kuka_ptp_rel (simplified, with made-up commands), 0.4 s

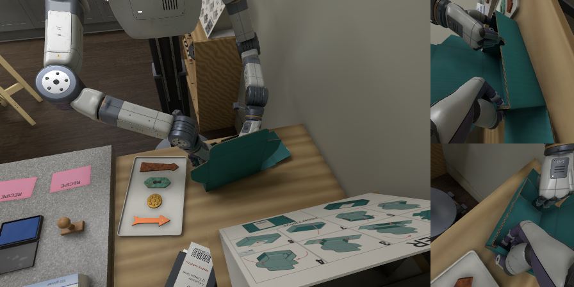R joints 63 12 -97 77 76 -56 -32, 467 37 27, 5 -31 -95, -13 94 -32, 0, tips 16 36 123, 17 57 122, 6 46 64, -10 44 57, -21 41 51. L joints -11 23 -8 109 28 -43 -57, 486 244 32, 50 29 -82, -54 84 -3, 0, tips 6 -40 122, 17 -50 125, 6 -45 63, -10 -42 56, -22 -42 51. Torso joints 887. Base. Camera 899 -7 747, -57 15 -81, 23 97 2

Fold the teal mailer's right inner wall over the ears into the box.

R: PTP_REL {A1 0.08, A2 -0.27, A3 -0.35, A4 0.65, A5 -0.72, A6 0.00, A7 2.52}
R: GRIP(0.0)
L: PTP_REL {A1 0.36, A2 1.66, A3 -0.34, A4 -0.39, A5 2.58, A6 0.10, A7 -1.22}
